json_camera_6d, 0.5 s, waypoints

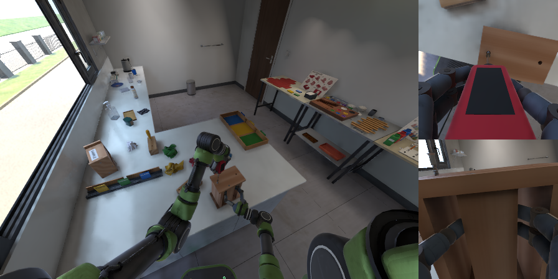R 131 315 867, -42 -62 66, 91 -29 31, 53, tips 0 -33 144, 12 37 147, -12 37 147. L 53 149 734, -2 73 68, 85 -35 40, 35, tips 0 27 144, 12 -26 146, -12 -24 146. Base. Head -6 43. Camera 1827, 0 -73 -69
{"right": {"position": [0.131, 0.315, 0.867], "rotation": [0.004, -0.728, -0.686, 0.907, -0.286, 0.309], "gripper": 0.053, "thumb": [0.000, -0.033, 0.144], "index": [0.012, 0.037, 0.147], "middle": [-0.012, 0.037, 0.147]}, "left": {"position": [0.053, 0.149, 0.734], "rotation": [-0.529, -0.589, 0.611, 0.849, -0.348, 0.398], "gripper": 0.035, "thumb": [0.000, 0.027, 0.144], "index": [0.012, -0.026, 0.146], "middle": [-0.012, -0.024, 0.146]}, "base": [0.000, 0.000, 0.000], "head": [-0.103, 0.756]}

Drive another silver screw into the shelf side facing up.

{"right": {"position": [0.131, 0.315, 0.867], "rotation": [0.004, -0.728, -0.686, 0.907, -0.286, 0.309], "gripper": 0.038, "thumb": [0.000, 0.004, 0.129], "index": [0.012, 0.005, 0.137], "middle": [-0.012, 0.005, 0.137]}, "left": {"position": [0.052, 0.158, 0.742], "rotation": [-0.516, -0.583, 0.628, 0.857, -0.342, 0.387], "gripper": 0.020, "thumb": [0.000, -0.009, 0.127], "index": [0.012, 0.004, 0.135], "middle": [-0.012, 0.004, 0.135]}, "base": [0.000, 0.000, 0.000], "head": [-0.103, 0.756]}
